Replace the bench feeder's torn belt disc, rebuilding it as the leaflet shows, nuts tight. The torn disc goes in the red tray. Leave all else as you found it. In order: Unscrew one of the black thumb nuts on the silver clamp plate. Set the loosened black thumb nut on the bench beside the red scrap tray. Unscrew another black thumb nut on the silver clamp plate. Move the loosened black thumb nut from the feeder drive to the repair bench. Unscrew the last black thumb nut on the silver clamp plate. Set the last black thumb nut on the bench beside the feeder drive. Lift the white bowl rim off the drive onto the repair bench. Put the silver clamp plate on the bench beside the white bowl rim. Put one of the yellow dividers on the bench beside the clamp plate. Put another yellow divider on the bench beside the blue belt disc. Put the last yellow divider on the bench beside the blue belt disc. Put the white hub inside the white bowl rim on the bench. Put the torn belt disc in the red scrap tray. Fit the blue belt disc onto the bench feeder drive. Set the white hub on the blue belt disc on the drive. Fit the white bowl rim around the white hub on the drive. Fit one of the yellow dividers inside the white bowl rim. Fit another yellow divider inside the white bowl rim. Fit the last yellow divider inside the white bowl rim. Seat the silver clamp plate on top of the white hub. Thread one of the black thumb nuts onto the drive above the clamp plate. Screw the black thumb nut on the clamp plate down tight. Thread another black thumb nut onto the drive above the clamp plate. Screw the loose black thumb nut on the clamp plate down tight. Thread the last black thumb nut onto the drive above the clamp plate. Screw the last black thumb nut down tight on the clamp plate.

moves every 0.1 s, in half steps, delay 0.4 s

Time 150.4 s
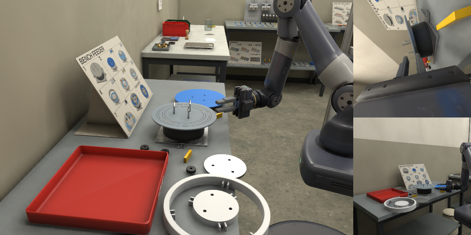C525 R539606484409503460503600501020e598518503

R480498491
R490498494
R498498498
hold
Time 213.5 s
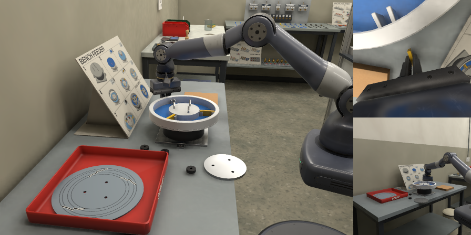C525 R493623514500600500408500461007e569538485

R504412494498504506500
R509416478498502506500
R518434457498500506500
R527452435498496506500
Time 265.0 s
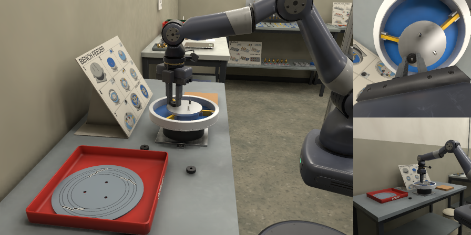C525 R501599473500600500578500437024e583516464

R502498502500506500500
hold
hold
R502498500500502500514
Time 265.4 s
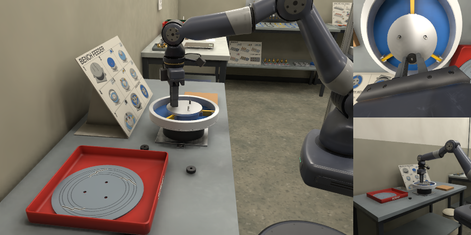C525 R501599473500600500515500401024e583516464

R502498500500502500510
hold
hold
R504498502500498500500
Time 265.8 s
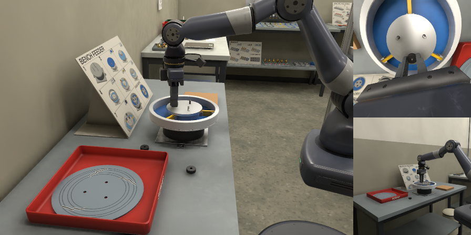C525 R501599473500600500513500401023e583516464

R504494502500484500500
R502490500500468502500
R502482500500444502500
R502474500500422500500
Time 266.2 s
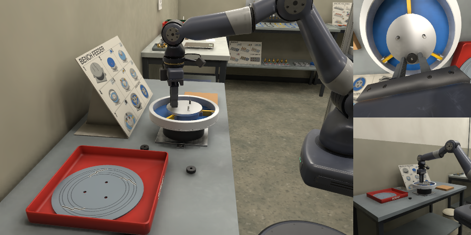C525 R501599473500600500512500401033e583516464

R504464494500408500500
R507458482500404500500
R512466463500406500500
R515482443500406500500
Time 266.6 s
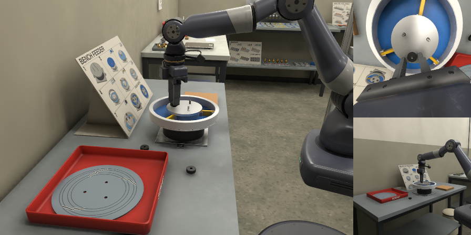C525 R501596473500600500543500409033e583515464

R520500425500404500500
R520510417498404500500
R522520415498404500500
R522524417498406500500
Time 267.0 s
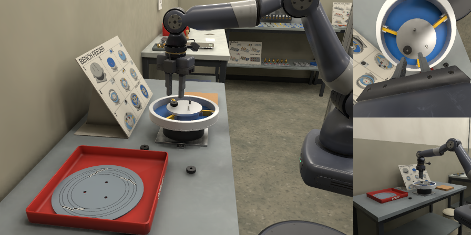C525 R502589467500600501591500459033e586513462

R520528415500404500500
R520532417500406502500
R522538419498406500500
R520540423498404500500
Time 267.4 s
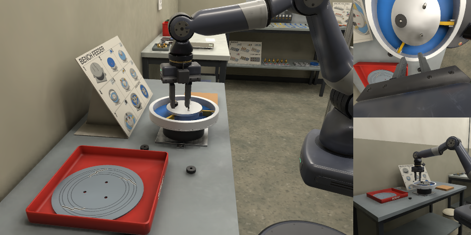C525 R506592449500600500596500529033e588511455

R518546425498406500500
R518550429500406500500
R515556441500408500500
R512558457498416502500
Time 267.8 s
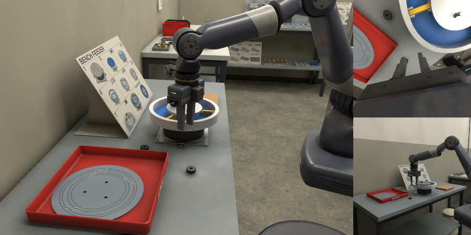C525 R510599433500600501560500580033e589511448

R507552474498436502500
R504540490500458500500
R502520498500480500500
hold
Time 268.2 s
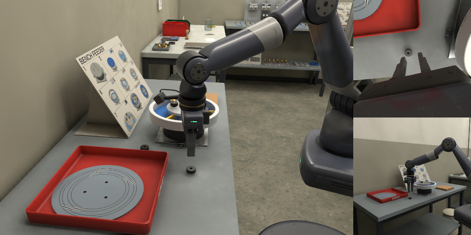C525 R513612416500600501486499599033e586515440

R502498502
hold
hold
hold
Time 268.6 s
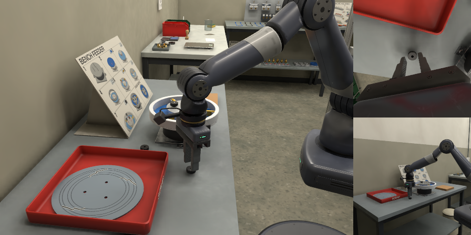C525 R514619414500600500460500592033e584517438

R502506502
R502516502
R502520502500498500500
R502516502
R502512500
R502508500
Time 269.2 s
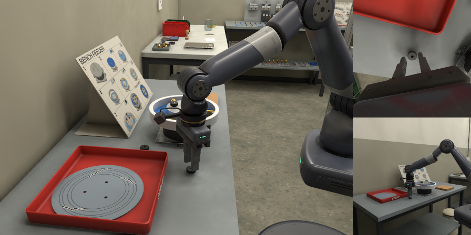C525 R514620414500600500461500592033e584518438

R502504500
hold
hold
hold
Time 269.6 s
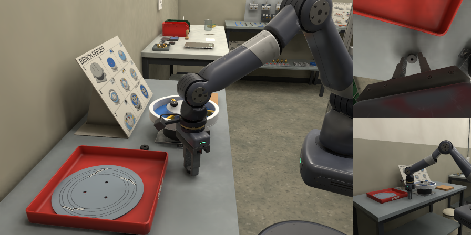C525 R514624414500600500460500592033e582519437

R502498502500500500467
hold
hold
hold
R502496500498494500500
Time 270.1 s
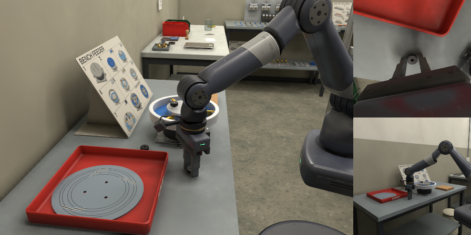C525 R514624414500600500460500592033e582519437

R502490500498484500500
R502482502500464500500
R502472502500436502500
R502458504500416502500
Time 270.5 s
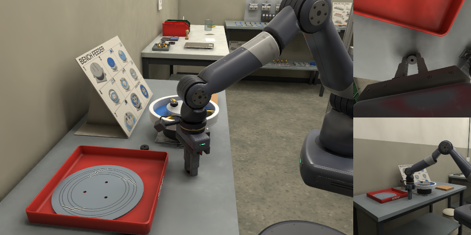C525 R514624414500600500460500592024e582519437

R503442512500408500500
R500432532500408500500
R499428558500410500500
R500432578500414500500
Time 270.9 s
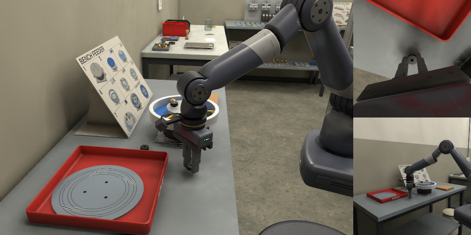C525 R514621414500600500436500577024e583518438

R500438588500416500500
R499446594500416500500
R499452598500418500500
R499458600500420502500
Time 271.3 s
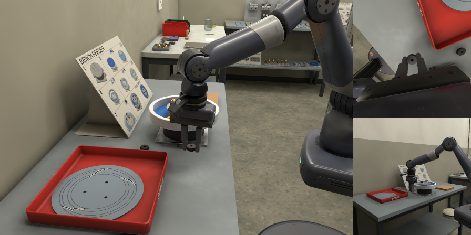C525 R513607421500600500402500520024e588513442

R497466600502420502500
R497476594502418500500
R500490578500420500500
R501504556500430502500
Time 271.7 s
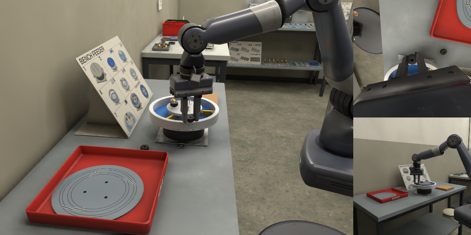C525 R513595441501600499409500459024e593508452

R501518530502448502500
R501520512502466500500
R502510504
hold
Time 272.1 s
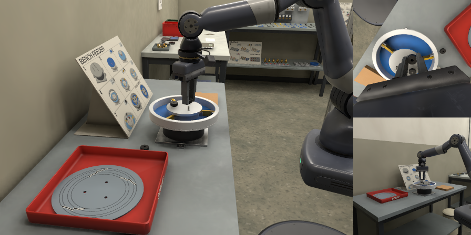C525 R513591460500600500448500414024e594507459

hold
R502502498
R504504498498500502500
R506506498
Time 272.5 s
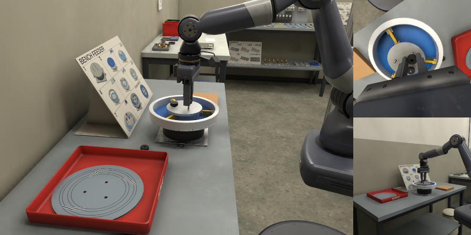C525 R512594465500600501473501404024e593507460

R506504500
R504506498
R504506498
R504508500
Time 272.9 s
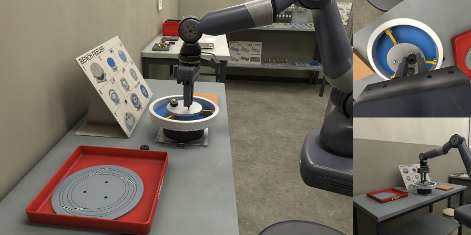C525 R513595464500600500473500404024e593507460

R502510502
R500510502
R500508502
hold
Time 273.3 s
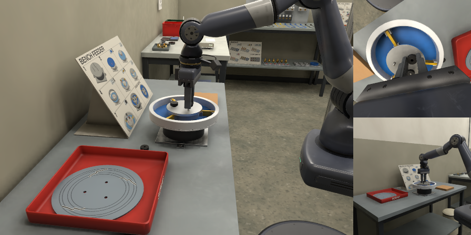C525 R513596464499600500473500404024e594507460

R500500502500500500500
hold
hold
R500500502500550500500
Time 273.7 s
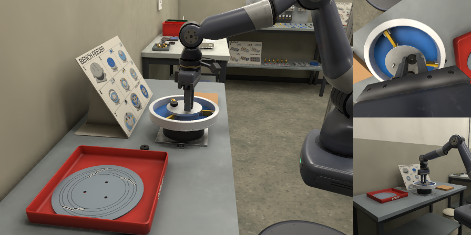C525 R513598464500600500473500404024e593508460

R500500502500600500500
R500500502500618500500
R500500502500620500500
R500500502500622498500
R500500502500622498500
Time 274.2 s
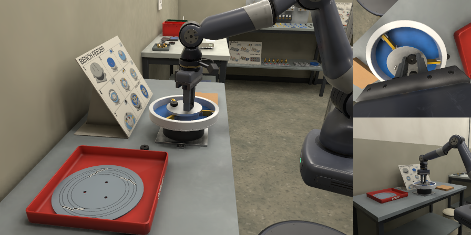C525 R513598464500600500450500413024e593508460

R500500502500622500500
R502500502500622500500
R502500502500620498500
R502500502500620498500
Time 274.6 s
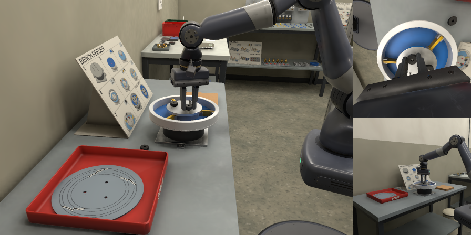C525 R513598464499600500401499484024e593508460

R502500502500620500500
R502500502500622500500
R502500502498620500500
R502500502498620500500
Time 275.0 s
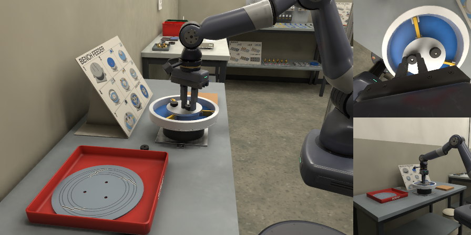C525 R513598464499600501419499559024e593508460

R502500502498620498500
R502500502498620500500
R502500500500622500500
R502500500500622500500
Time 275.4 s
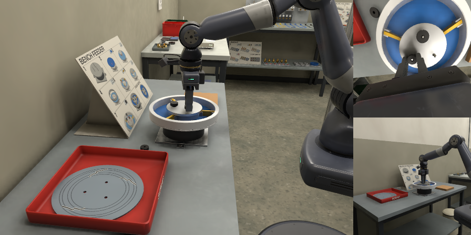C525 R513598464500600501496499600024e593508460

R502500500500620500500
R502500500500620500500
R502500500500620500500
R502500500500620500500
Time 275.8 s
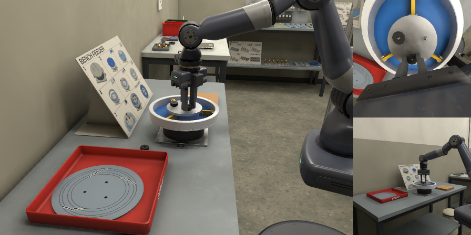C525 R513598464500600500582500557024e592508460

R502500500500620500500
R500500500500620500500
R500500500500620500500
R500500500498610500500
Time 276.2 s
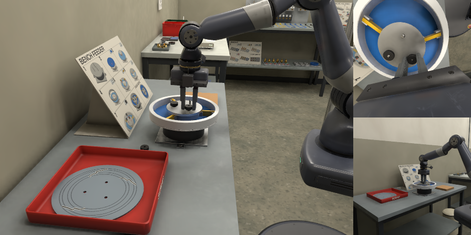C525 R513598464500600500596500471024e592508460

R500500500498570500500
R500498502500526500500
hold
R500498500498500500500
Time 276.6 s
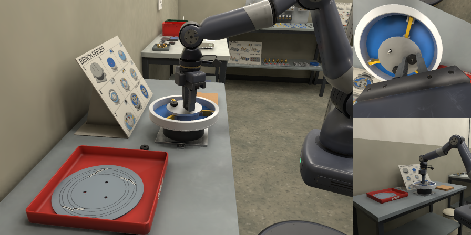C525 R513599464500600500538500408024e592508460

hold
hold
R500500500498450500515
R500500500498400500507
R502498502500378500500
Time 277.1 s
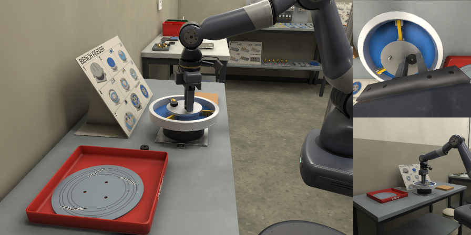C525 R513599464500600500517500402024e592508460

R502498502500378502500
R502498500498380502500
R502498500498380500500
R502498502500380500500
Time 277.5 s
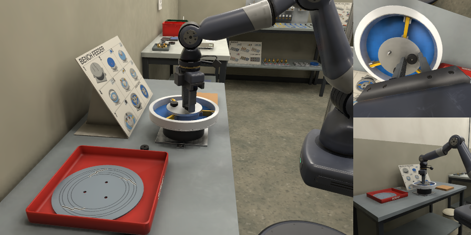C525 R513599464500600500551500414037e592508460

R502498502500380500500
R502498500500378500500
R502498500500380502500
R502500502500380502500
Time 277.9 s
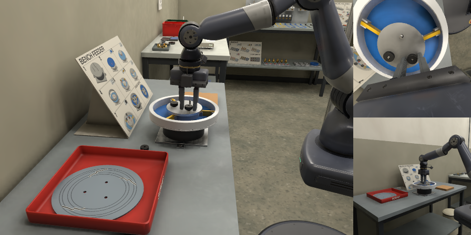C525 R513599464500600500599500486031e592508460

R504498502500382500500
R504498500500380500500
R502498500500380500500
R502500502500380500500
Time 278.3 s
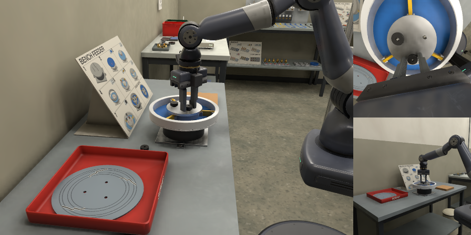C525 R513599464500600500572500569031e592508460

R502500502500380500500
R502498500500380502500
R502498500500378502500
R502498500500380500500
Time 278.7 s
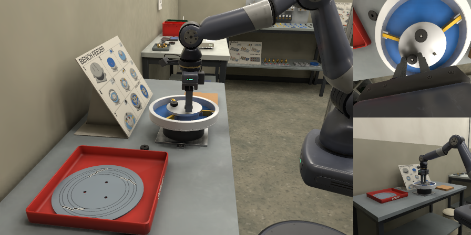C525 R513599464500600501491499600031e592508460

R502498502500380500500
R502498502500380500500
R502498500500380500500
R502498500500382502500
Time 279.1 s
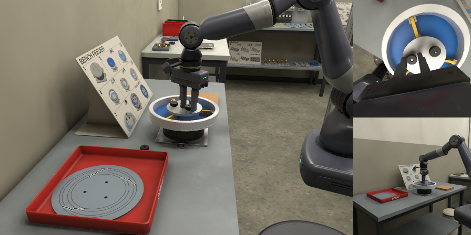C525 R513599464499600500417499555031e593508460

R502498500500380502500
R502498502500380500500
R502500502500388500500
R502500502500430500500
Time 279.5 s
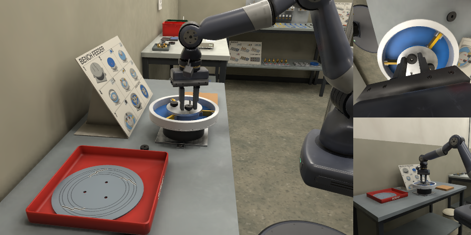C525 R513599464500600500405500470031e592508460

R504498500500472500500
hold
R502498500
R502498502500510502469
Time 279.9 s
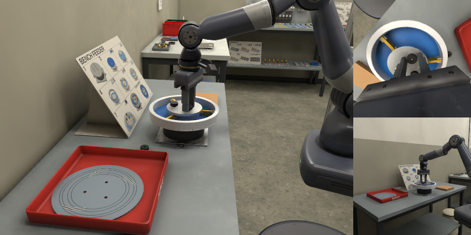C525 R513599464500600500453500412031e592508461

R502498502500550502500
R502498500500596500500
R502498500498616500500
R502498500498620500500
